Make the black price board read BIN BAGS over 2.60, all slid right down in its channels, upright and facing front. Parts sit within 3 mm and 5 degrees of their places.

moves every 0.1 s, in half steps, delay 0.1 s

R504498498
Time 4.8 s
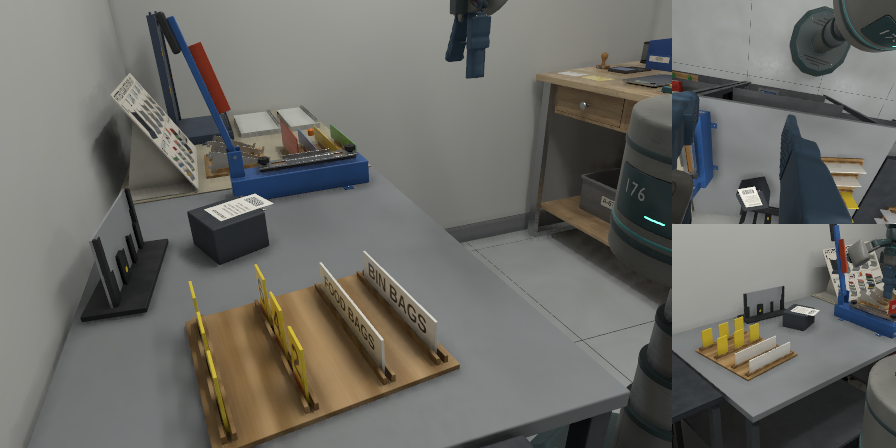C525 R566540480500600500514500401090e632414450

B502497501
B509490505
R500498500 B518481509
B526472514
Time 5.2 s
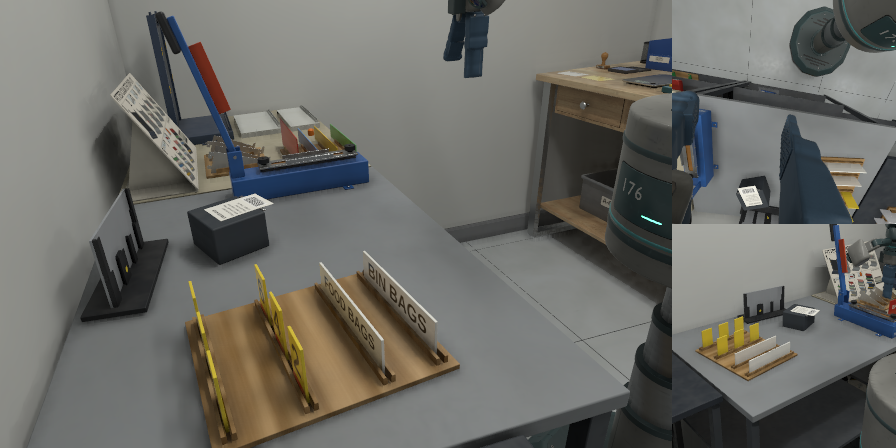C525 R564540481500600500515500401090e631414452

B534464517
B540457520
B544453522
B546451524
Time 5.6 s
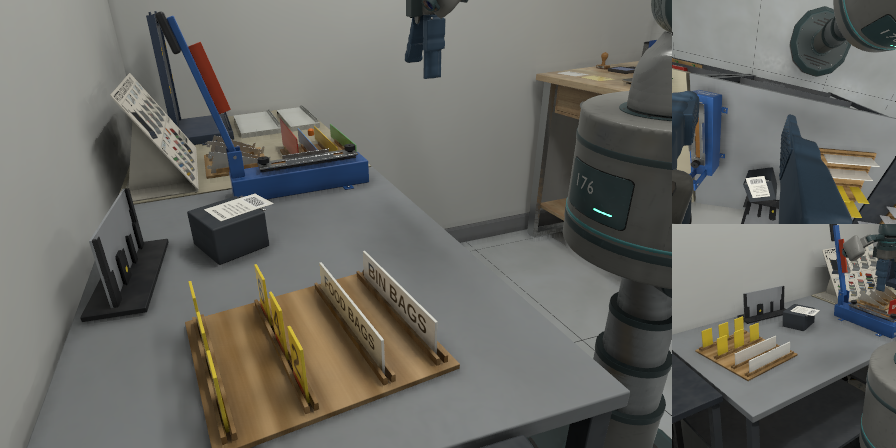C525 R544540489500600500520500402090e615414462

B546451524
B543453522
B539458520
B533464517
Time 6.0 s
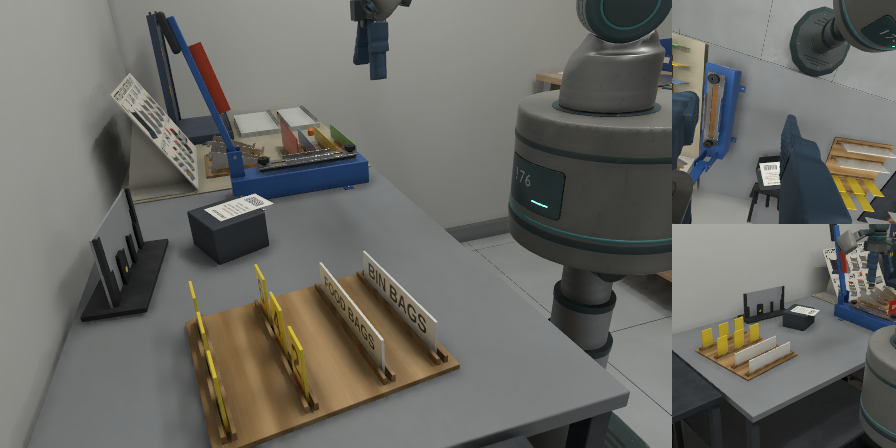C525 R520540498500600500527500404090e592414475

B526472513
B517482509
B508492504
hold
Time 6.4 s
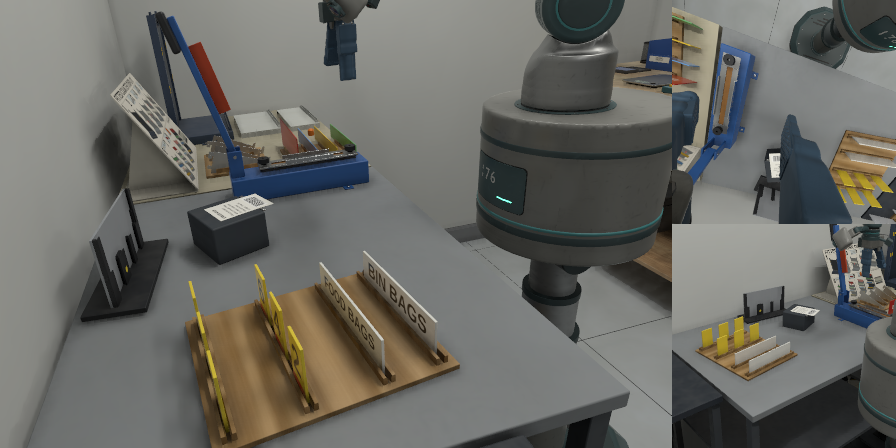C525 R507540501501600500530500405090e578414482

hold
hold
hold
hold
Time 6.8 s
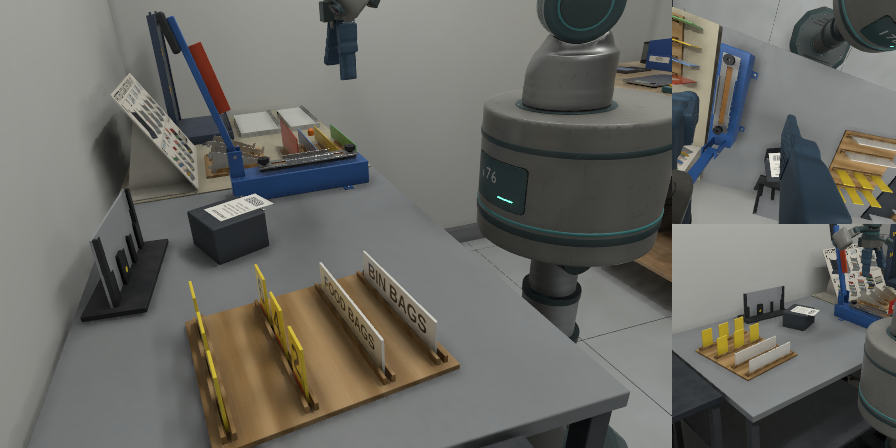C525 R508540501500600500530500405090e578414482

hold
hold
R498500486500506500500
R488502468500512500500
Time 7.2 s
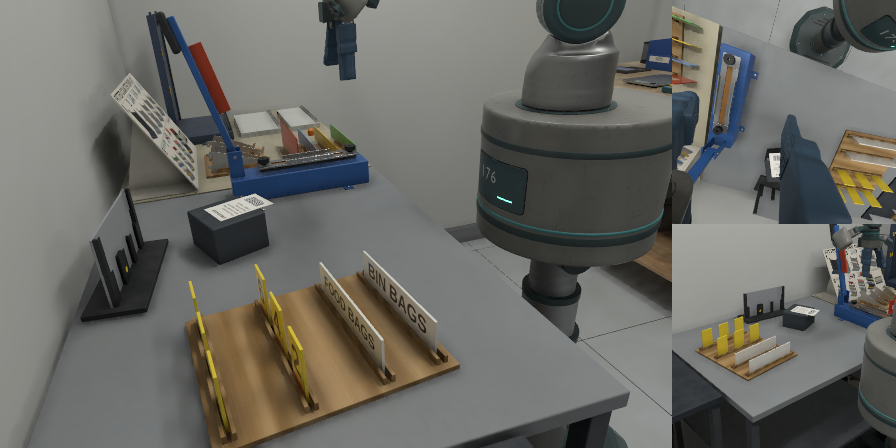C525 R507540500500600500529500404090e577414482

R476508443500524500500
R468510420499532503500
R465512408499538503500
R464512405497538503500
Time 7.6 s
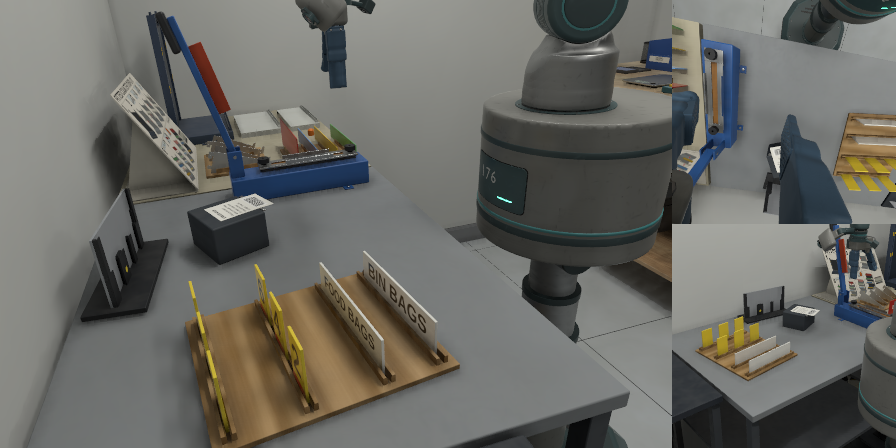C525 R501542488500600500512500401090e574415479

R462512405496538502500
R461512404496540502500
R461512404497540503500
R461512404497540503500
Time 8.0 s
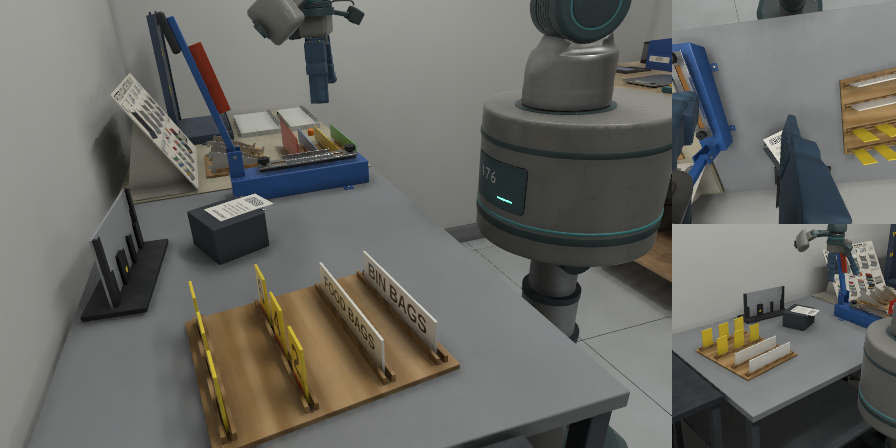C525 R493545469499600500483499401090e566418473

R462512405496538502500
R460514406496538502500
R460514406496538502500
R460512406497540503500
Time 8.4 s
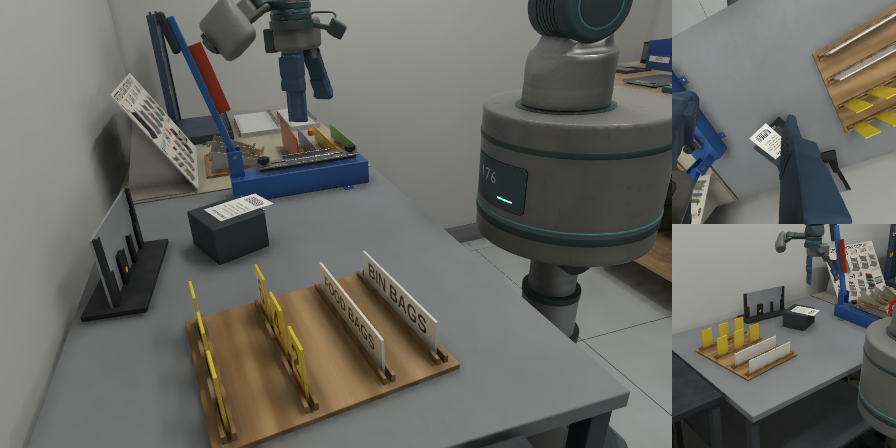C525 R484549449498600499456498410090e559422465

R462512405497540503500
R462512405495538502500
R460512406495538502500
R460512406496540502500
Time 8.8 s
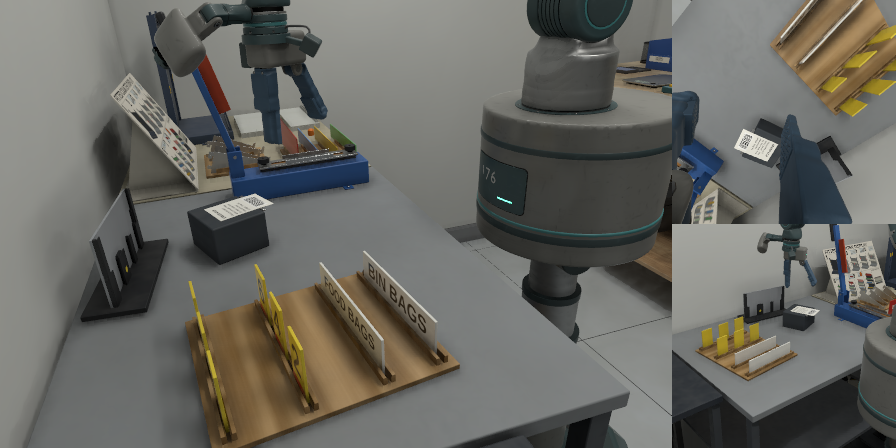C525 R475552427497600498430496429090e549430453

R460512406496540502500
R460512406496538502500
R461512408496538502500
R460514406495538502500
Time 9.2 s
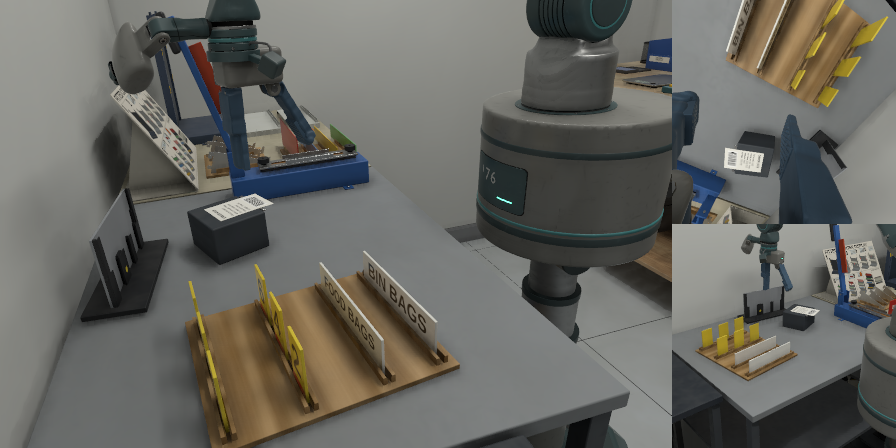C525 R467555410496600498415495448090e544437446

R460514406495538502500
R461512408496538502500
R459512409496540502500
R459512409495540502500
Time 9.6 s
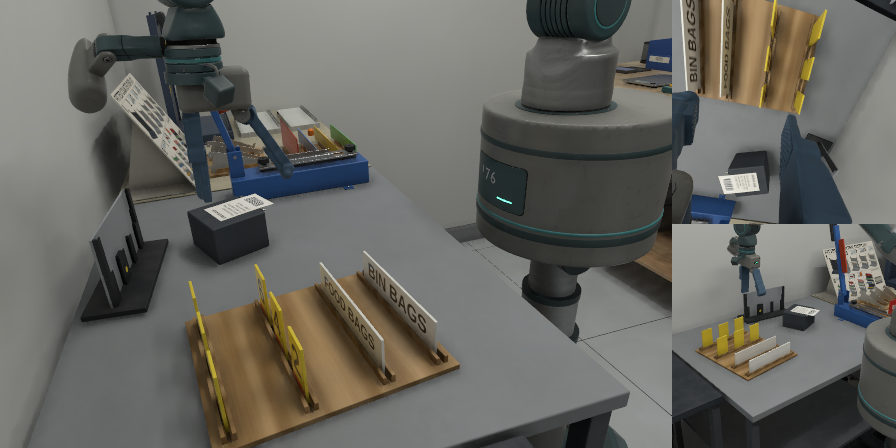C525 R458558390495600497404494474090e537448435

R461512408495538502500
R462512410495536502500
R467510423496532500500
R473508440496526500500
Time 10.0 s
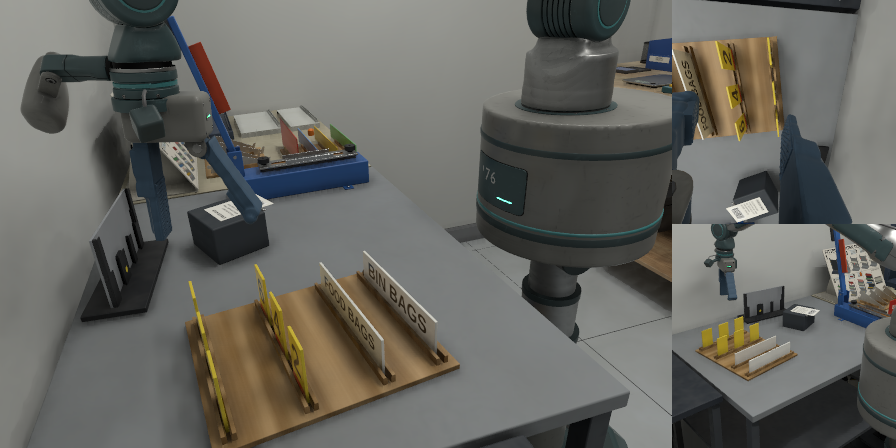C525 R450561371493600496400493502090e532465425

R484504464496518502500
R492500482
R498496496
R500496500498500501500
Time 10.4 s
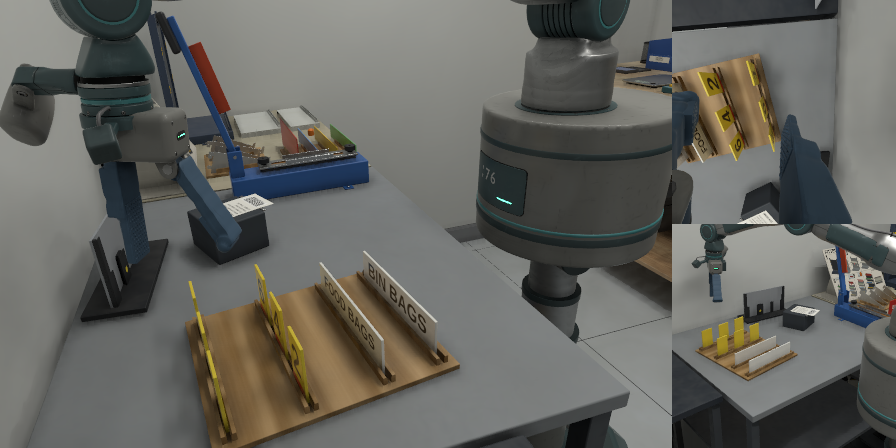C525 R446562364493600495401493513090e529477419

hold
R502498504
hold
hold
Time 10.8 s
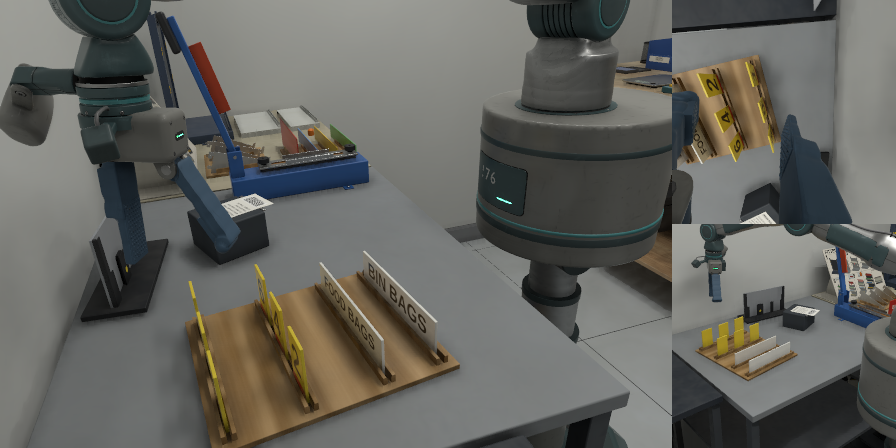C525 R446562364493600495401493513090e529478419

hold
hold
R504496505
R505494506
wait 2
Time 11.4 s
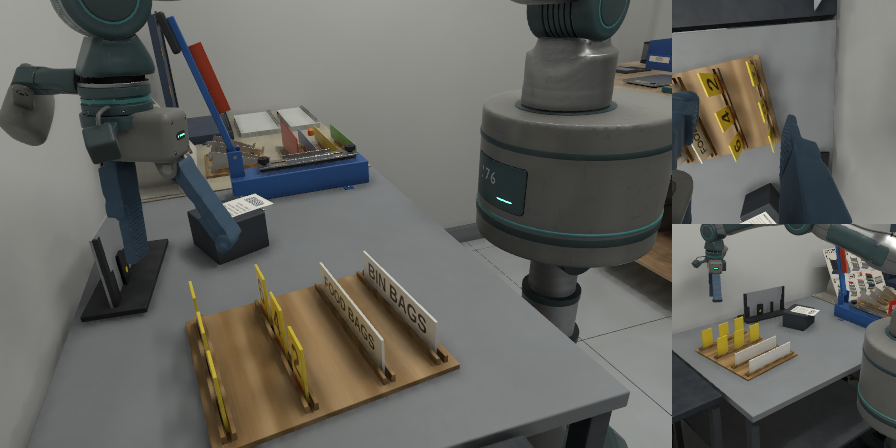C525 R446562364493600495401493513090e529477420

hold
R515504504502496499460
R531512501502490499460
R557526496504480498460
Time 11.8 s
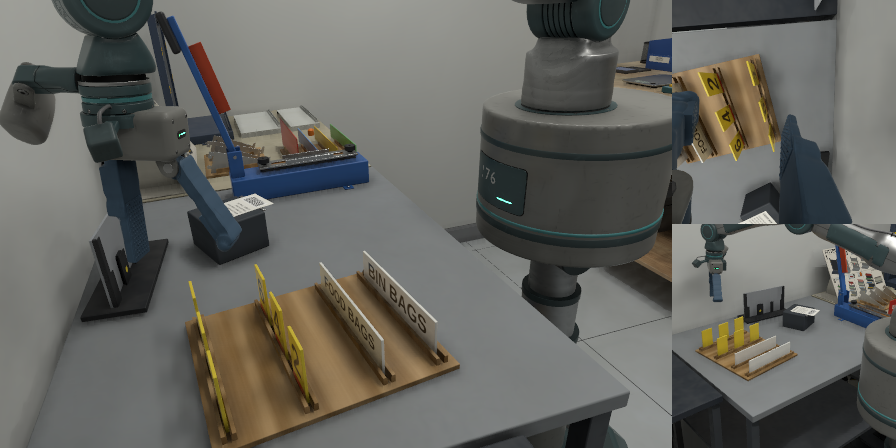C525 R447562364493600495401493512090e529476420

R578538493505470498460
R591544492505466496471
R593546491505464496500
R593548491505464496500
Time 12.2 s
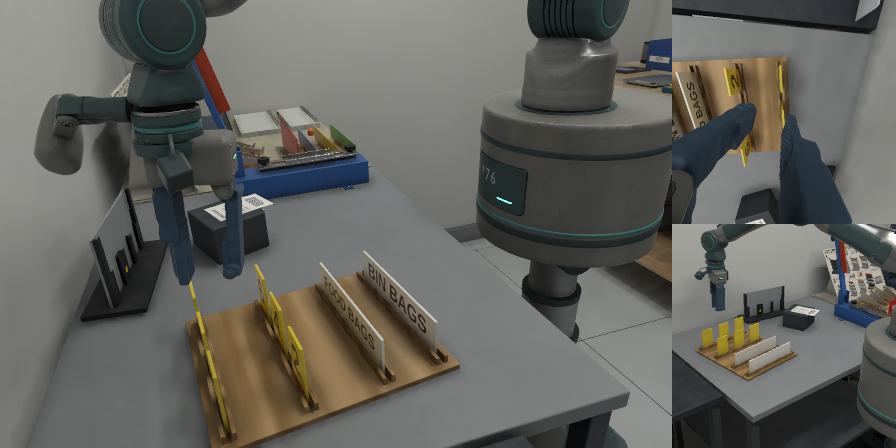C525 R461570362495600497400495493028e535468417

R591546492505464496500
R576538494504470494500
R557526496502478495500
R535516500501488497500
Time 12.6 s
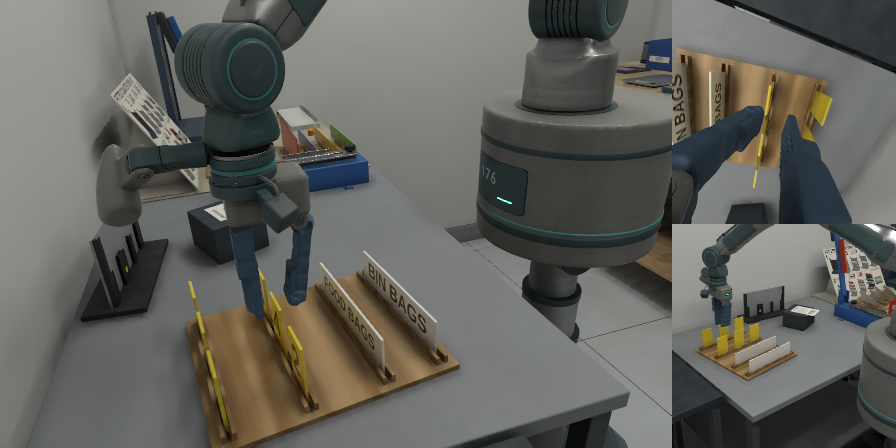C525 R480581360499600500406499467026e541464413

R521506502499494498500
R510500502
hold
R501498502500500500500
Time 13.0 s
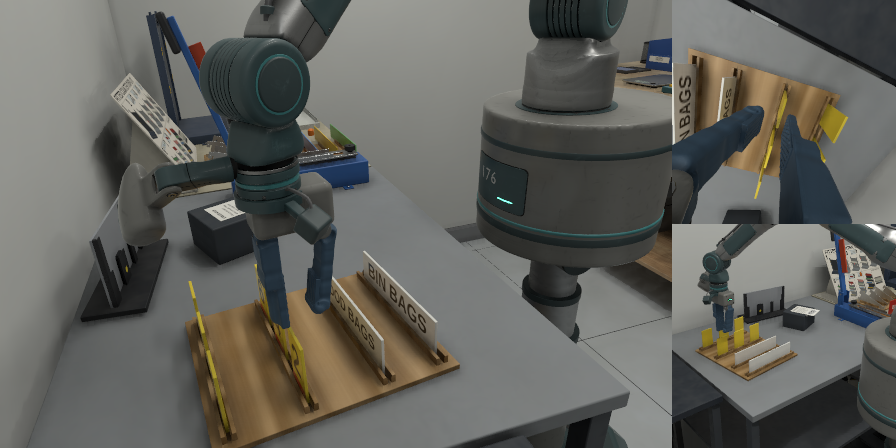C525 R484583359500600500407500462026e542463413

hold
hold
hold
R501512502
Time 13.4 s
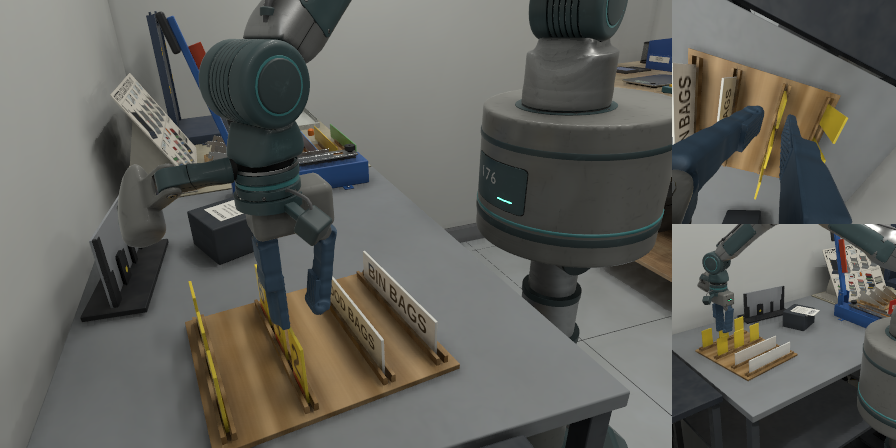C525 R484583359500600500407500462026e542463412

R500528500500498500500
R501544497
R502548499
R506542504
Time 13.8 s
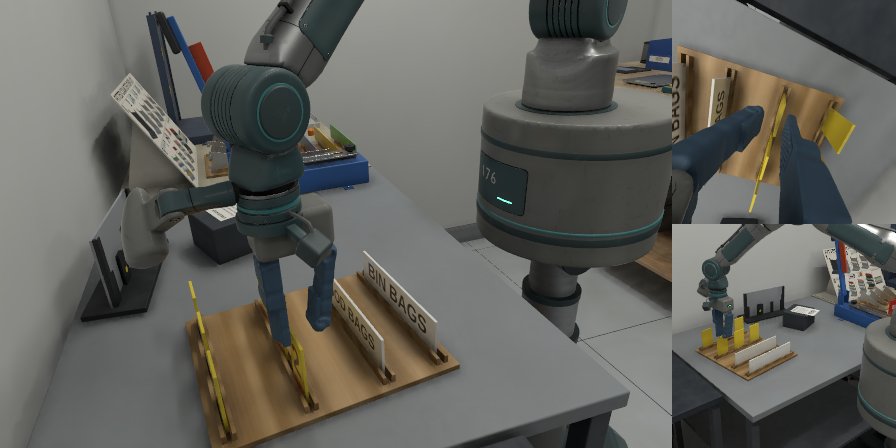C525 R484591359500600501408500461026e540469410

R506528504
hold
R503502503
hold
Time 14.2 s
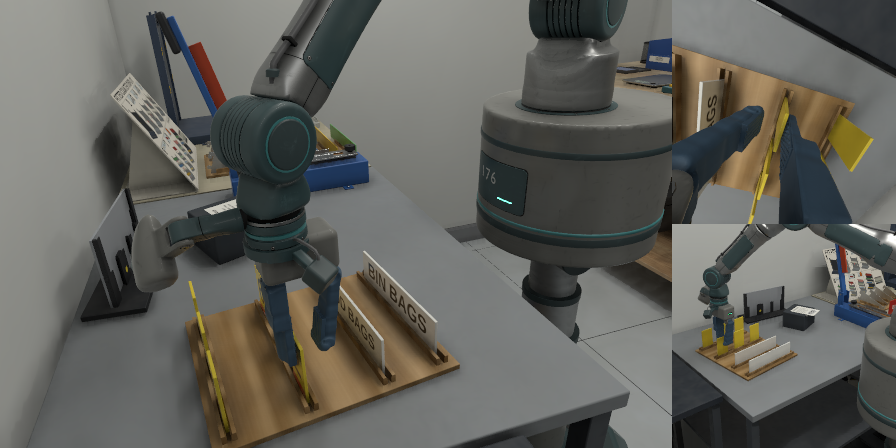C525 R484595359500600500408500462026e540471410

R502496504500500500480
hold
R501496502
hold
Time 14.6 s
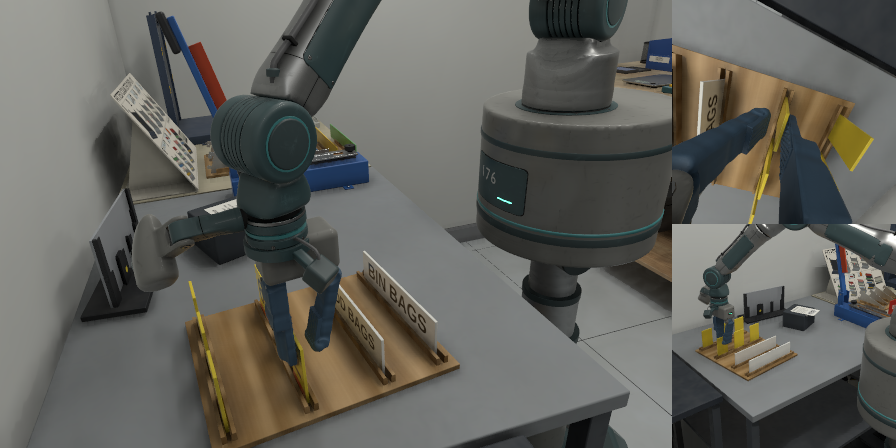C525 R484595359500600500408500461004e540471410

hold
hold
R501498502500500500497
hold
hold
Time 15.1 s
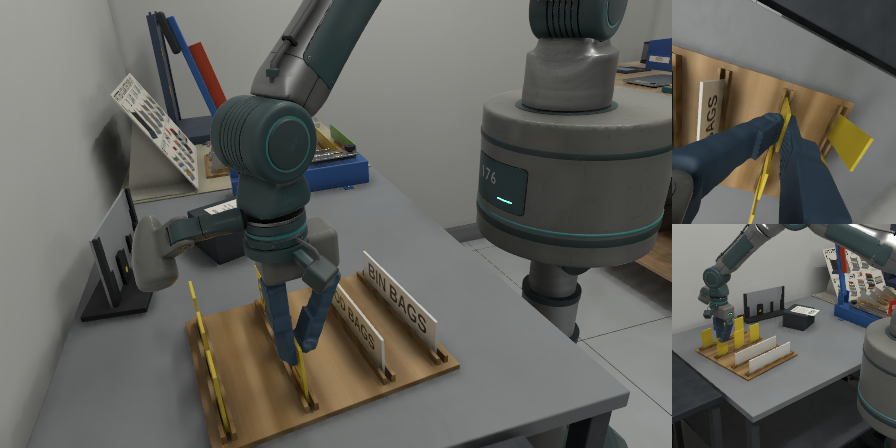C525 R484595359500600501408500462003e540471410

hold
R502480504
R502458504
R500424504
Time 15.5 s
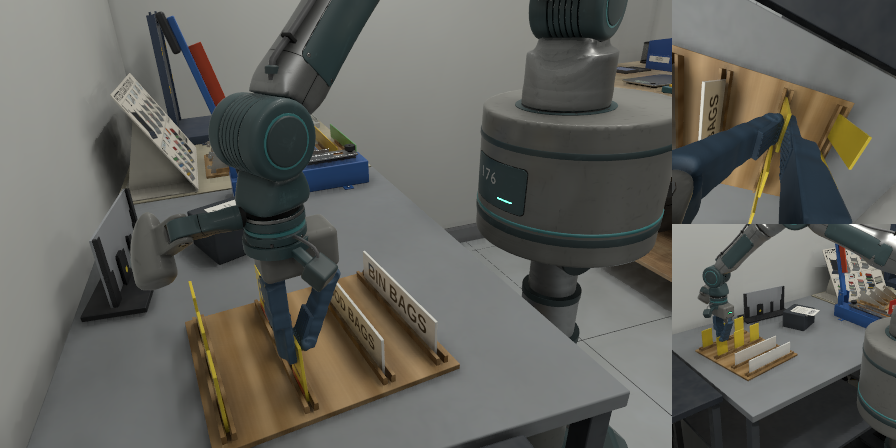C525 R484592359500600501408500462003e540469410

R498404505498496501500
R491400513499482503500
R480414524499464503500
R466446537500444504500
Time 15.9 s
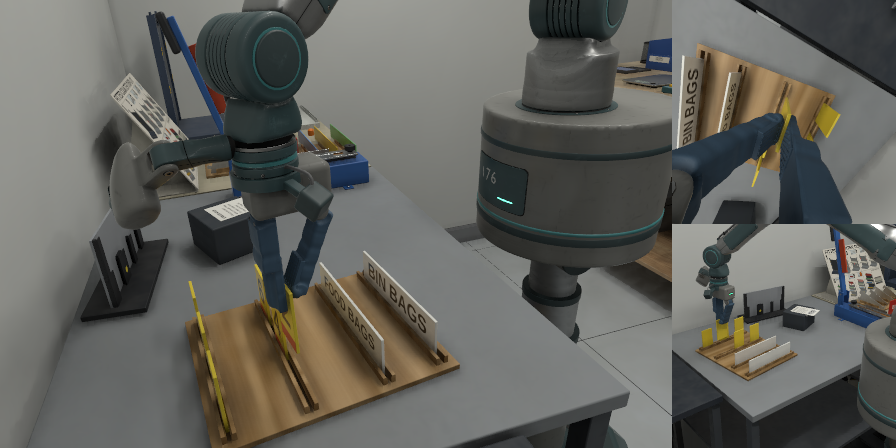C525 R483575360499600500411499454003e543460414

R454474545501428506500
R450494549501422508500
R450498549501420508500
R450500551504420509500
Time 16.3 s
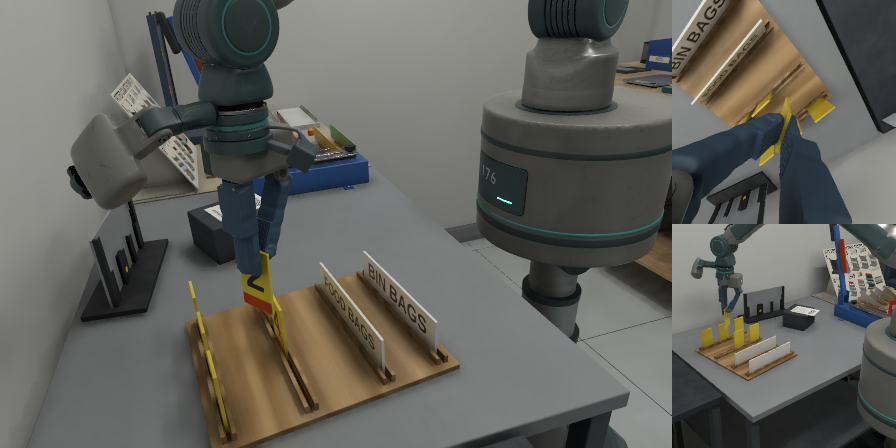C525 R473571369495600499445496417003e542456420

R452502550504420509500
R452502550506422508500
R450502551507422510500
R450500551507420510500
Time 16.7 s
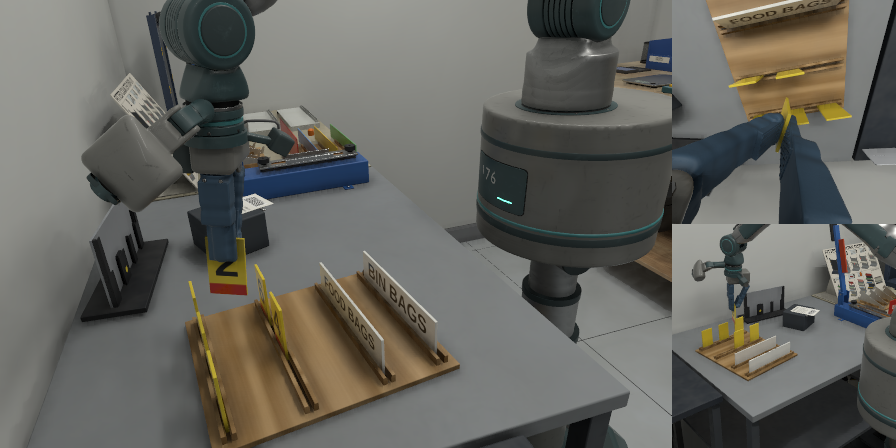C525 R462572380489599498507499400003e537456426

R450500551509420509500
R450500551509422511500
R451502548509422511500
R452502550512422512500
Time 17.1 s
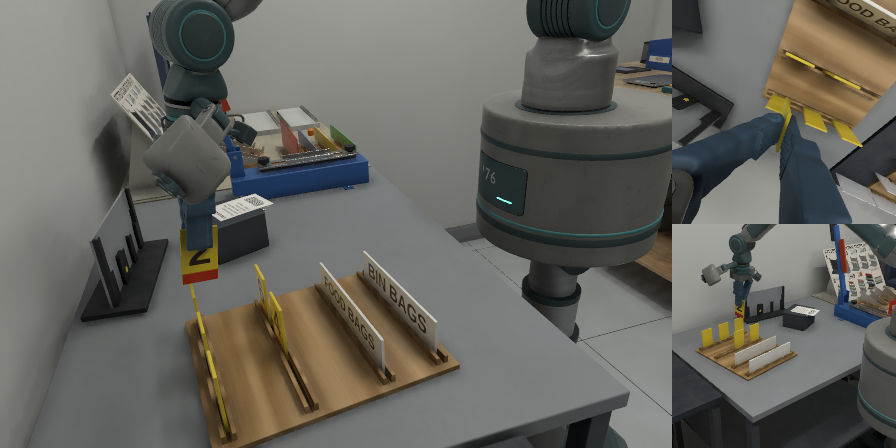C525 R452572389484599496554506416003e534457430

R450500549514422511500
R450500551516422510500
R450502551516422510500
R444504556517422512500
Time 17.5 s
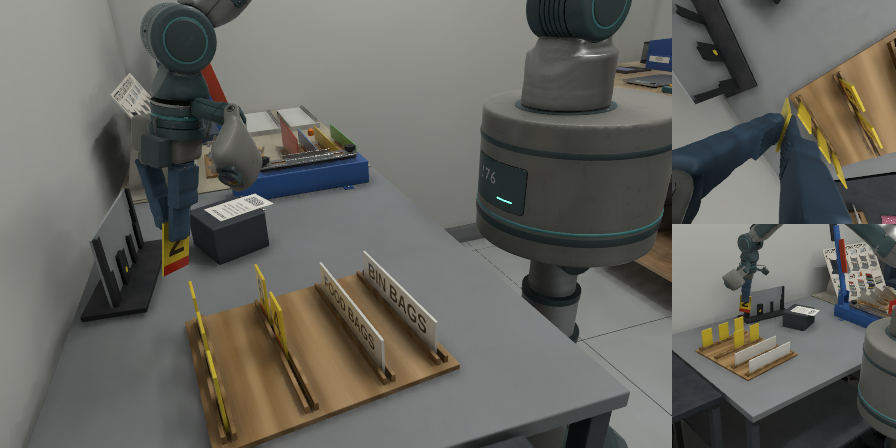C525 R442573399479598496589517459003e530458435

R436504562517426512500
R426506569514438511500
R423510572510454508500
R428512565507474506500
